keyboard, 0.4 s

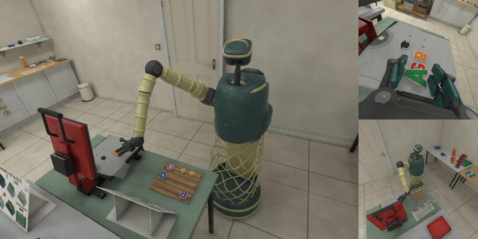R -532 943 1093, -72 60 37, 45 0 89, 60. Base. Camera 1149, -6 55 83, 99 11 0

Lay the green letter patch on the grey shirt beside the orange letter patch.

> a80 f3 w49 e1 x5
